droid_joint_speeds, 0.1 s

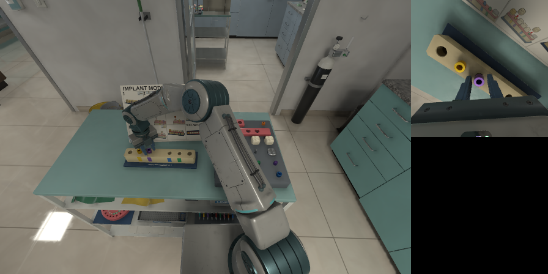R joints -23 54 32 80 -31 56 -157, 506 409 80, -1 0 -100, 64 -77 -1, 33. Torso joints 587. Base. Camera 2 149 736, 66 -1 -75, -2 -100 0

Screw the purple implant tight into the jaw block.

[-0.02, 0.00, -0.02, -0.01, -0.02, 0.01, 0.01, 1.00, 0.000, 0.000, 0.000, 0.00]
